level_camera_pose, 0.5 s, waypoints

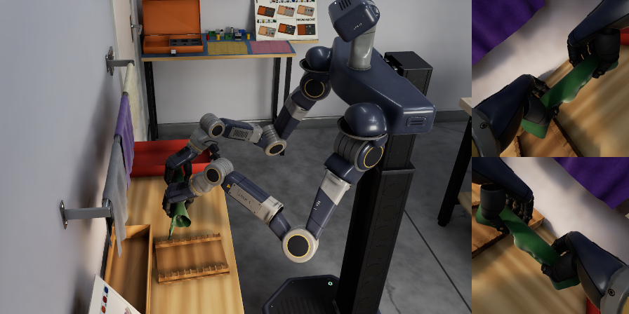R -183 948 1286, -8 98 -16, -92 -14 -37, 15, tips 18 30 124, 21 64 126, 4 56 127, -13 53 123, -28 54 109. L -170 948 1167, -12 98 14, 98 14 -15, 14, tips 18 -32 123, 21 -66 126, 3 -58 126, -13 -55 122, -28 -56 110. Base. Camera 1057, 1 54 84, 100 -1 0
R454737571492598484408486463015t500500500i500500500m500500500r500500500l500500500 L458737542488598514598514485014t500500500i500500500m500500500r500500500l500500500 B500500500

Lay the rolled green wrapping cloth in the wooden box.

R454737572491598484408486463000t499522493i499485495m501488495r501497499l501499500 L457737541488598514598514485000t500473489i499520493m501511495r501502499l501501500 B504522501
